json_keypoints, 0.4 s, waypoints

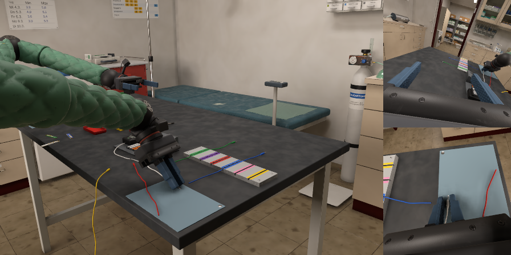R 801 82 18, 55 -32 -77, -50 -87 0, 14. L 575 623 172, 89 -44 -7, -44 -90 5, 110. Camera 959 -648 391, -15 94 -29, 99 15 -3
{"right": {"points": [734.6, 119.7, 110.3, 809.2, 96.4, 17.6, 792.1, 66.8, 17.7]}, "left": {"points": [467.5, 675.5, 180.1, 546.3, 564.2, 175.0, 603.3, 680.9, 168.2]}}

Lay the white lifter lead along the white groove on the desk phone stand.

{"right": {"points": [734.6, 125.2, 130.8, 804.9, 95.5, 37.6, 794.8, 78.3, 37.6]}, "left": {"points": [466.9, 675.7, 180.4, 545.8, 564.5, 175.3, 602.8, 681.1, 168.7]}}
